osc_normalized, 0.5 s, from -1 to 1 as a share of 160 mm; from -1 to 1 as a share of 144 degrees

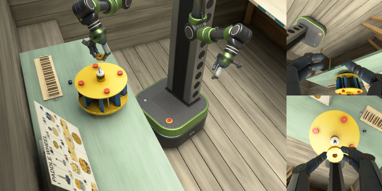R 642 121 314, 1 -2 -100, 20 -98 2, 31, tips 0 -24 144, 12 24 146, -12 25 146. L 231 479 203, 18 -30 -94, 87 50 1, 45, tips 0 32 129, 12 -30 130, -12 -31 131. Base. Camera 1233 1142 1230, -45 -54 -71, -76 64 -1

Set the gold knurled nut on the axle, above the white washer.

[0.018, 0.002, -0.006, 0.000, 0.001, 0.000, 0.74, 0.000, 0.000, 0.000, 0.000, 0.000, 0.000, 0.000, 0.000, 0.000, 0.012, 0.003, -0.004, 0.000, 0.000, 0.000, 0.28, 0.000, 0.000, 0.000, 0.000, 0.000, 0.000, 0.000, 0.000, 0.000, 0.009, 0.002, 0.000]
